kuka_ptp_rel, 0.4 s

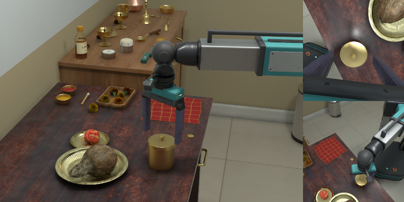R joints 34 91 150 0 -91 -50, 607 -372 117, 0 0 -100, 28 -96 0, 118. Torso joints 608. Camera 1410 786 885, -50 -76 -42, -84 54 1

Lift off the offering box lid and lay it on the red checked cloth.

PTP_REL {A1 0.04, A2 -0.61, A3 -0.4, A4 0.01, A5 0.60, A6 -0.04}
GRIP(77.5)
